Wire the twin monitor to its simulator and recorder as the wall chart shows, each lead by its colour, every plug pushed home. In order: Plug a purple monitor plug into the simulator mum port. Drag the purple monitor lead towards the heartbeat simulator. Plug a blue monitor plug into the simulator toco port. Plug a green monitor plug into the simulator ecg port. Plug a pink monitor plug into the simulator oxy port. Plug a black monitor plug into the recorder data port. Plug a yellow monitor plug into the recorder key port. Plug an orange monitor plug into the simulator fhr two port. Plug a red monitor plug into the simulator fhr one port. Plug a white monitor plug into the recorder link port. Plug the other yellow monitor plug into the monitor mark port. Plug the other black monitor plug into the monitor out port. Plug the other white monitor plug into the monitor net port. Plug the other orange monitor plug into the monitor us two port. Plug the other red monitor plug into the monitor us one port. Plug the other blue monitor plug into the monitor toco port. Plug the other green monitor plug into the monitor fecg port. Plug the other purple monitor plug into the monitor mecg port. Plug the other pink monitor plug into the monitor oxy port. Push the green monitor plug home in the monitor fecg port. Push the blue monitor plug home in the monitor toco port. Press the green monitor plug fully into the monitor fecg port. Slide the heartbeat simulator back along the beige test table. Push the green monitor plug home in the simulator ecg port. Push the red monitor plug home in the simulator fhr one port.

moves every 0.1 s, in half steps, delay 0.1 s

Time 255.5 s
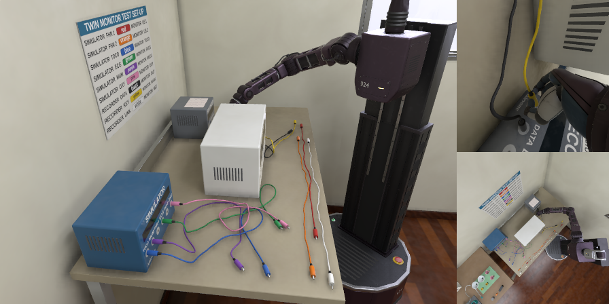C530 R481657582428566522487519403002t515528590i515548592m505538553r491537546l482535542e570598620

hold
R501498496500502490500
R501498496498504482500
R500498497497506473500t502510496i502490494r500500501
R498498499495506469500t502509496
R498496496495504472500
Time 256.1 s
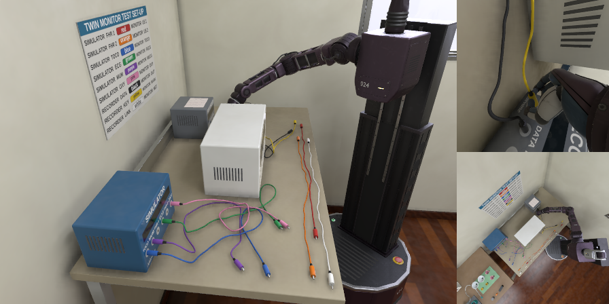C530 R481658582439576524487519403002t515528590i516548592m505538553r491536547l482535542e565596618

R500498497498502479500t501509496
R501498498498502489500
hold
hold
hold
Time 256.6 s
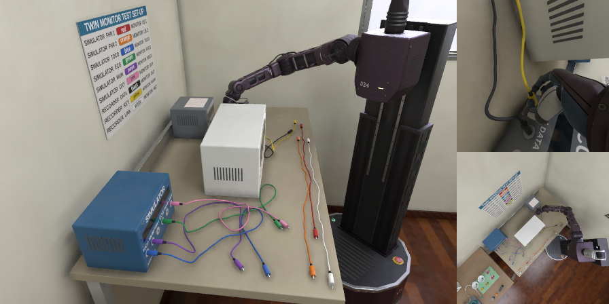C530 R481658581450583523487519403002t515528589i517548592m505538553r491536547l482535542e563596616

hold
hold
R501498498
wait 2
R497496500502502504500
R493494503503504507500
R492494501503506507500
R492496501503504507500
R491500499503502507500
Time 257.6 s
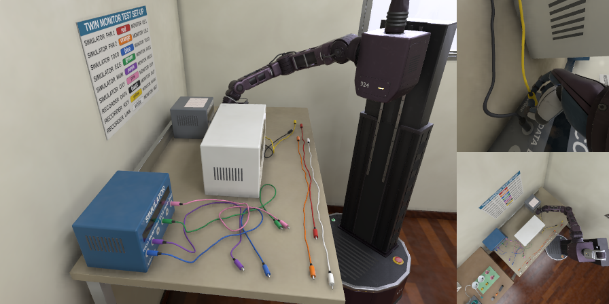C530 R479657582447581526484520403002t515528589i517548592m505538553r491536547l482535542e563596616

R492502497t503509496
R491504496
R491504496
R491500499
R493496503
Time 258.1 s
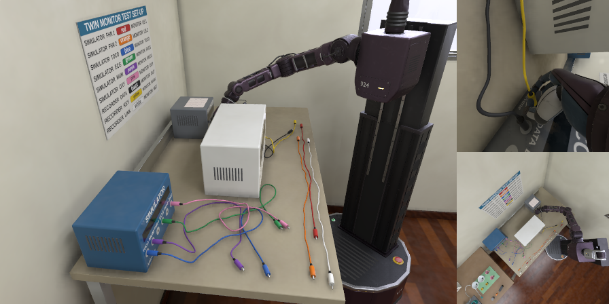C530 R476658582446580526483520404002t516528590i517548592m505538553r491536547l482535542e562598614

R492498504
R492498504t501511495i501489493
R493498503t501513494i501487491
Rt502515493i503485490
R497496500500502500500t502517492i504483489
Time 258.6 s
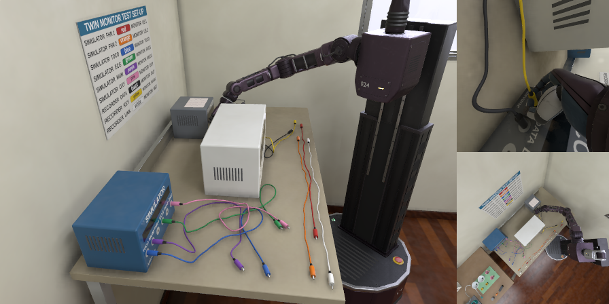C530 R475658582446580526483520404002t516528589i515549592m505538553r491536547l482535542e561599613

Rt502518490i504481487
Rt502519489i505480486
hold
R497496505500496500500
R493496507500494500500
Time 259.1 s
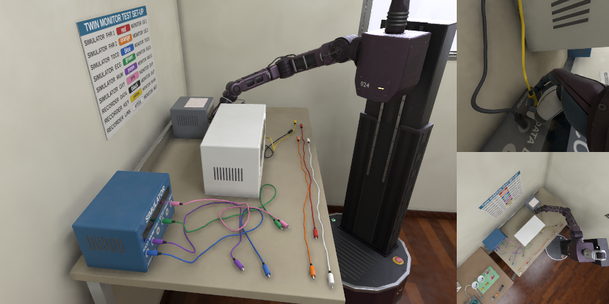C530 R475657582446580526483520404002t516529590i515549593m505538553r491536547l482535542e561599612

R491496506
R490496507503498502500
R489496505516500499500
R489496505526502499500
R489494505507502500500
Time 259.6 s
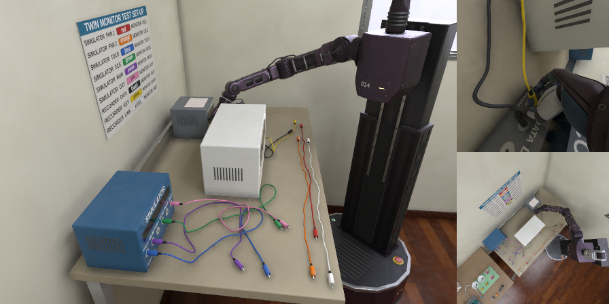C530 R474658583447579530487527405001t516530589i515549592m505538553r491536547l482535542e559599611

R487494505485500504500
R487494505496502502500
R485494507514502500500
R487494505504502501500
R487494505482502504500
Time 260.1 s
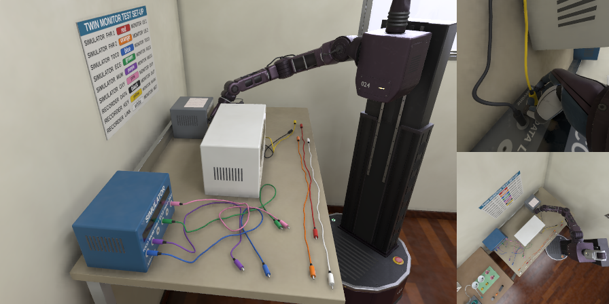C530 R474658583446578532487530406001t517530589i515549592m505538553r491536547l482535542e559599610

R492494504480502503500
R498494503
R502494501
R503496500499502502500
R503496500
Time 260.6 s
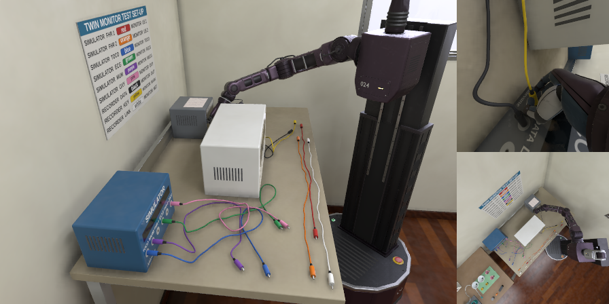C530 R473658583446580525486521403001t516530589i515549593m505538553r491537547l482535542e560599611

hold
hold
Rt500509495i502489493
Rt501500500i500499500
Rt500498500i500502500
Rt500496500i500504500
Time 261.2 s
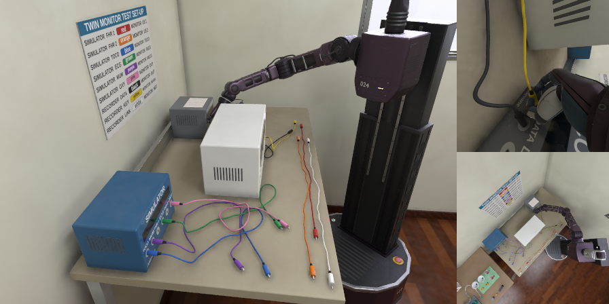C530 R474657583445580525486520403003t516529590i515551593m505538553r491537547l482535542e560599612

R502498501501498508500t500496500e504492508
R504498501502496514500t500497500
R510498497502494521500t500499500i499501500
R510496497503494524500t500501500i499501499
R510496497502494521500t500501500
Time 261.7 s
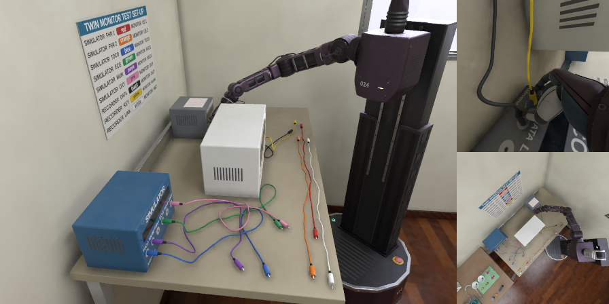C530 R474657583434571524486520403008t516525589i514555593m505538553r491537547l482535542e563597615

R507496497501496516500
hold
Rt499499501m500499504r500500502l500500502
R502500497m500499506r500498505l500499503
Ri500499500m500499506r500499503l501498505
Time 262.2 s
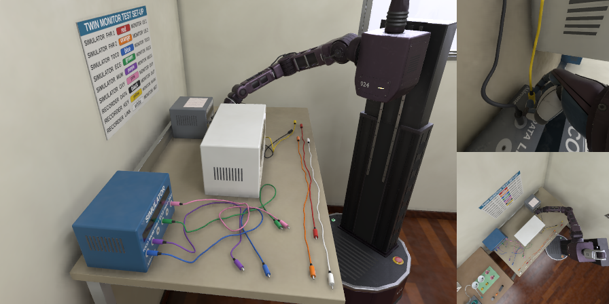C530 R475656583429567523487519403008t515526590i514555592m505537556r492536549l482535544e565597617

Rt499504501i501494500m500500506r500498506l501498506
hold
Ri500499499
Rl500500501
Rt500502499
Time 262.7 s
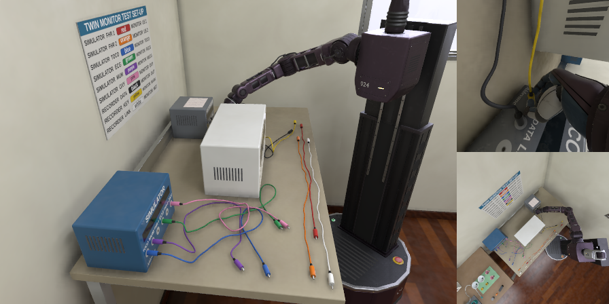C530 R475656583429567523487519403003t514529591i515553592m505537562r492534555l482533550e565597617

hold
Rt500503500
Rt500501499i500497499
Rt501506496i501492496m500500498r500500498l500500498
Rt501507495i502490495m500500497l501500498
Rr500500497l501500498
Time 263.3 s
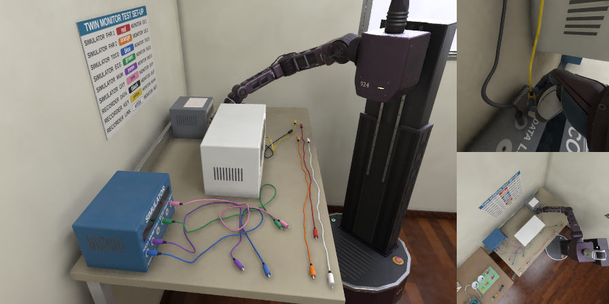C530 R475656583429567523487519403001t514531590i515552591m505537561r492534554l482533549e565597617

Rt502508496m500500497l501500498
Rt501509496r500500498
Rm500500497r500500498l500500498
Rr500500498l500500498
R501498498
R498498499m500500498r500500498l500500498
R494498501
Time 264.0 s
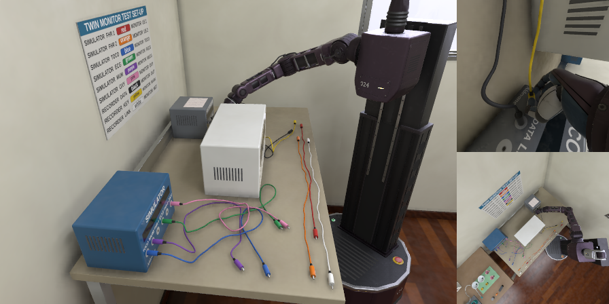C530 R475656583429567523487519403001t515531590i515552591m505537556r492534550l482533545e565597617

R492498501t502510495i502490495m500500498r500501498l500501499
R490498503503500502500t502512494i502488494m500501498l500501499
R492498501516500499500t501514492i502486493
R493498500530500496500t501515491i503484491r500501499l500501499
R493498500538500495500t501517489i502482489
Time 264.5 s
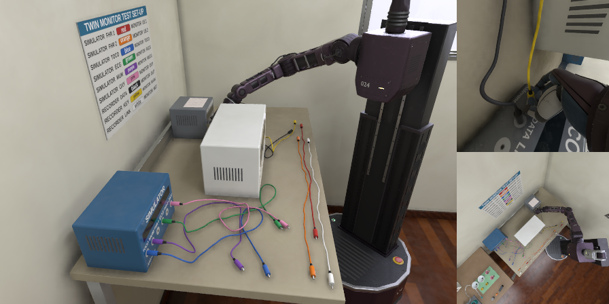C530 R474656583429565527487526404001t516532590i518552592m505538553r492535548l482534543e563596615

R494500501535500495500t502518488i501481487
R493498503508500499500r499501499l500501500
R492498504480500503500
R492500504464500506500
R492500504467502506500
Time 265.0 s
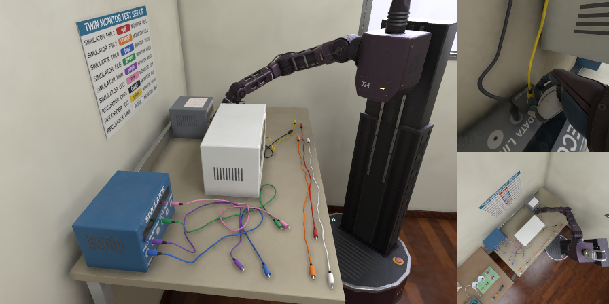C530 R473656583430564531488533406001t515532590i515552591m505538553r491536547l482535543e562596615

R490500503493502503500e496492499
R489500502516500499500e485484494
R489500502504500501500e492490497
R490500503486502502500e502504501
R489500505497502500500e497494498
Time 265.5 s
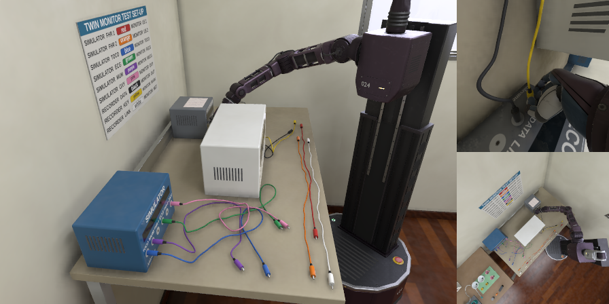C530 R473656583429566526488525404001t516532589i515552591m505538553r491536547l481535543e562594616

R490500503516500499500e486488492
R490500503504500501500t502517489i504481488e491492496
R490502503483500503500e504506501
R495500504482502504500
R499502502
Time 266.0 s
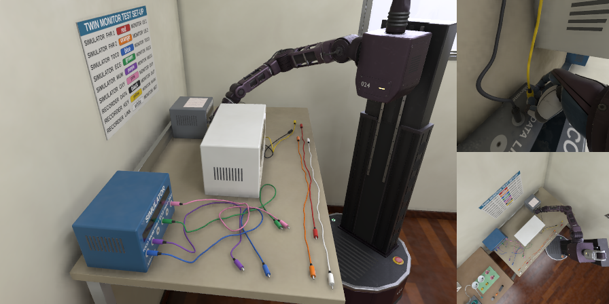C530 R473656583429567523488521403001t516532589i515552591m505538553r491536547l481535543e561592616

R501502498
R504502498500500500500
hold
R504502498
R504502498500500500500
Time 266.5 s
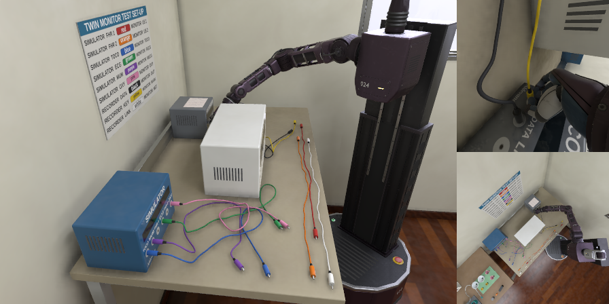C530 R473656583429566523487519403000t515532590i515552592m505538553r491536547l481535543e561591616

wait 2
R502502497t501513492i503485490
R501502496t500505498i501494498
Rt500499500i500501500
Rt500497500i499503500
R502490497t500496500i499504500
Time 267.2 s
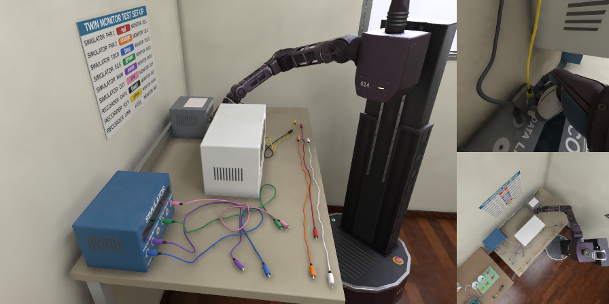C530 R473656583429566523487519403001t515531590i515552592m505538553r491536547l481535543e561591616

R505474496
R512458496t500496500i500501500m500499502r500500501l500500501
R521452495i500499500m500499506r501497503l501498504
R523456492t499497501m500498506r500498505l500499503
R523468492m500500506r500499503l501498504
